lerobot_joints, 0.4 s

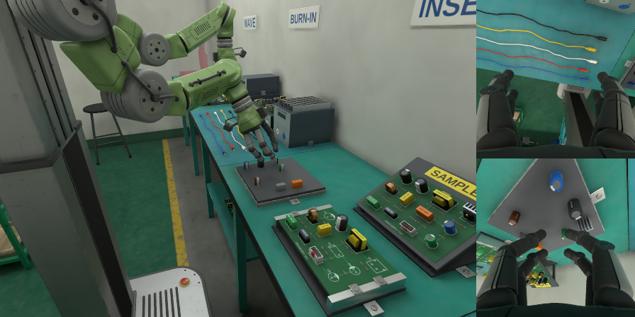R joints -41 -11 29 76 118 107 133, 452 -31 888, 39 -29 -88, 59 81 -1, 28, tips 19 -22 147, 18 22 146, -18 22 146, -18 -22 146. L joints 23 -19 63 70 117 151 -166, 429 349 1017, -1 0 -100, 18 -98 0, 126, tips 18 74 147, 18 -74 147, -18 -74 147, -18 74 147. Torso joints 848. Base. Camera 165 -694 1227, 25 86 -44, 96 -29 -3
{"right_j1.pos": -41.2, "right_j2.pos": -10.8, "right_j3.pos": 29.4, "right_j4.pos": 75.8, "right_j5.pos": 117.6, "right_j6.pos": 107.0, "right_j7.pos": 132.6, "right_grip.pos": 22, "right_thumb_x.pos": 18.5, "right_thumb_y.pos": -21.8, "right_thumb_z.pos": 146.9, "right_index_x.pos": 18.4, "right_index_y.pos": 22.2, "right_index_z.pos": 146.2, "right_middle_x.pos": -18.4, "right_middle_y.pos": 21.7, "right_middle_z.pos": 146.1, "right_ring_x.pos": -18.4, "right_ring_y.pos": -21.6, "right_ring_z.pos": 146.4, "left_j1.pos": 23.2, "left_j2.pos": -19.5, "left_j3.pos": 63.1, "left_j4.pos": 70.2, "left_j5.pos": 116.9, "left_j6.pos": 151.2, "left_j7.pos": -165.9, "left_grip.pos": 100, "left_thumb_x.pos": 18.4, "left_thumb_y.pos": 74.0, "left_thumb_z.pos": 146.6, "left_index_x.pos": 18.4, "left_index_y.pos": -74.1, "left_index_z.pos": 146.5, "left_middle_x.pos": -18.4, "left_middle_y.pos": -74.1, "left_middle_z.pos": 146.5, "left_ring_x.pos": -18.4, "left_ring_y.pos": 74.1, "left_ring_z.pos": 146.5, "t1.pos": 847.5, "forward.pos": 0.0, "left.pos": 0.0, "turn_left.pos": 0.0}

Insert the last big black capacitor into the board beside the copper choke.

{"right_j1.pos": -44.9, "right_j2.pos": -6.2, "right_j3.pos": 26.5, "right_j4.pos": 71.8, "right_j5.pos": 119.2, "right_j6.pos": 102.1, "right_j7.pos": 134.1, "right_grip.pos": 22, "right_thumb_x.pos": 18.5, "right_thumb_y.pos": -22.6, "right_thumb_z.pos": 147.0, "right_index_x.pos": 18.4, "right_index_y.pos": 21.8, "right_index_z.pos": 146.1, "right_middle_x.pos": -18.4, "right_middle_y.pos": 21.1, "right_middle_z.pos": 146.1, "right_ring_x.pos": -18.4, "right_ring_y.pos": -21.5, "right_ring_z.pos": 146.3, "left_j1.pos": 23.2, "left_j2.pos": -19.5, "left_j3.pos": 63.2, "left_j4.pos": 70.3, "left_j5.pos": 116.9, "left_j6.pos": 151.2, "left_j7.pos": -165.9, "left_grip.pos": 100, "left_thumb_x.pos": 18.4, "left_thumb_y.pos": 74.0, "left_thumb_z.pos": 146.6, "left_index_x.pos": 18.4, "left_index_y.pos": -74.1, "left_index_z.pos": 146.5, "left_middle_x.pos": -18.4, "left_middle_y.pos": -74.1, "left_middle_z.pos": 146.5, "left_ring_x.pos": -18.4, "left_ring_y.pos": 74.1, "left_ring_z.pos": 146.5, "t1.pos": 847.5, "forward.pos": 0.0, "left.pos": 0.1, "turn_left.pos": 0.0}
